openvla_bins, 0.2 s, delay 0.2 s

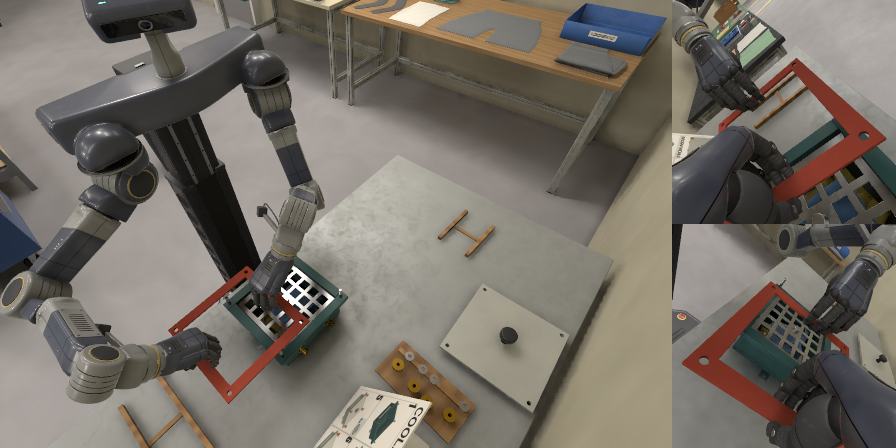R -301 295 767, 5 65 76, 67 -59 45, 19, tips 15 29 124, 21 63 126, 4 64 126, -13 64 122, -27 60 109. L -159 171 861, 5 65 76, 68 -58 45, 19, tips 15 -29 125, 21 -63 125, 4 -63 126, -13 -63 122, -28 -60 109. Base. Camera 916, -5 -65 -76

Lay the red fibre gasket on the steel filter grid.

128 128 128 128 128 128 12 128 128 128 128 128 128 128 128 128 128 128 128 128 128 128 128 128 128 128 128 128 11 128 128 128 128 128 128 128 128 128 128 128 128 128 128 128 129 162 128
